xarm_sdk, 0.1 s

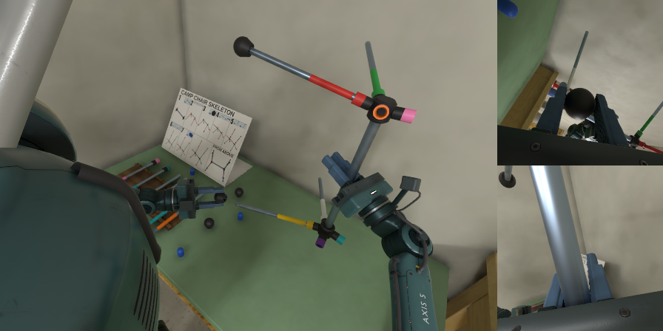R 560 -20 381, 19 95 26, 98 -20 2, 18. L 426 216 155, 84 -55 1, 17 27 95, 34. Base. Camera 121 -186 677, 57 55 -61, 74 -67 8
right.set_servo_cartesian([560.2, -20.4, 380.5, 3.4, -74.9, -104.9])
right.set_gripper_position(141)
left.set_servo_cartesian([426.2, 215.9, 155.4, 89.7, 18.8, 56.7])
left.set_gripper_position(266)
base.move(0.0, 0.0, 0.0)

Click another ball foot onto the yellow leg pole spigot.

right.set_servo_cartesian([560.0, -20.4, 381.0, 3.3, -74.8, -104.9])
right.set_gripper_position(2)
left.set_servo_cartesian([445.8, 210.7, 132.1, 89.8, 18.8, 57.0])
left.set_gripper_position(2)
base.move(-0.1, 0.0, 0.0)
